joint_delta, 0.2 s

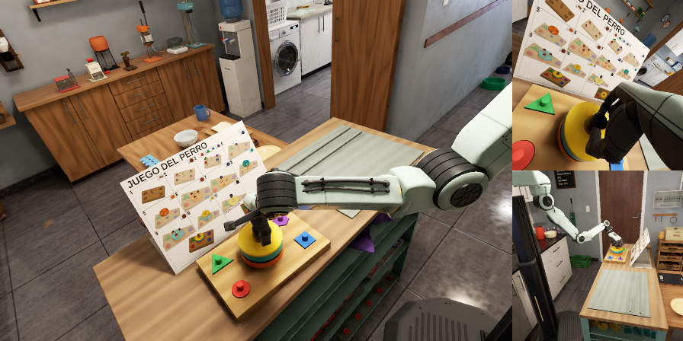R joints -33 31 73 -37 -96 74, 665 239 1012, 1 1 -100, 67 -74 0, 15, tips 23 33 129, 23 79 130, 8 54 76, -13 52 68. Torso joints 809. Base. Camera 388 665 1590, 42 -69 -59, -89 -43 -13

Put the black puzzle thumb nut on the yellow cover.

R494562392491435656485t500501500i501497500m500499501r500499500 B500500500
